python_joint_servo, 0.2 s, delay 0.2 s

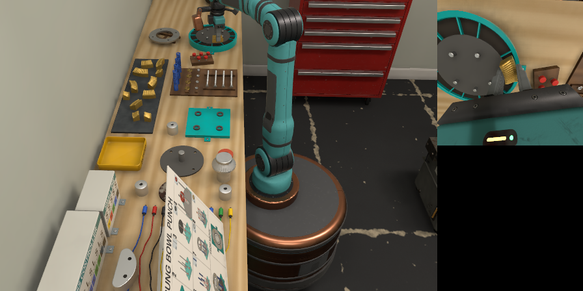R joints 48 1 102 0 77 -78, 463 -445 69, 0 0 -100, -51 86 0, 26. Camera -95 1352 1061, 22 -71 -67, -95 -30 1
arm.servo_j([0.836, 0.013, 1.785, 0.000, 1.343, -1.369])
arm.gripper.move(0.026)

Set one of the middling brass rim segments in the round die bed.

arm.servo_j([0.836, 0.020, 1.820, 0.001, 1.302, -1.368])
arm.gripper.move(0.000)
